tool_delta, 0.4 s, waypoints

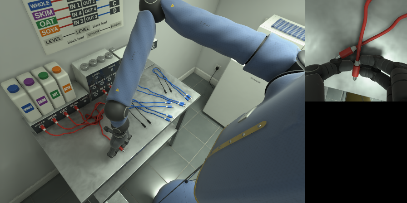R -91 897 396, -7 100 3, 52 1 86, 12, tips 0 -17 156, 15 17 158, -15 17 158. Base. Camera 898, 8 77 63, 100 -10 0

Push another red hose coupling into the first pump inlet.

R500500500500500500488t500507497i500494498m500493498 B500500500
